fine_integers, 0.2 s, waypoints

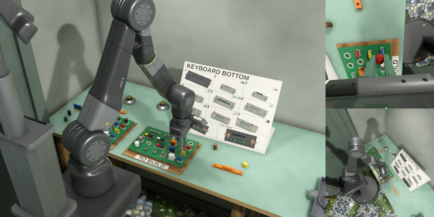R 374 -188 89, 0 -1 -100, -100 1 0, 17. Base. Camera -631 -663 1039, 72 40 -57, 47 -88 -2
37436,-18781,8918,22070,-22294,73,1749,0,0,0

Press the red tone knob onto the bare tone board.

37301,-13336,9036,22106,-22315,5,0,8,-4,-5
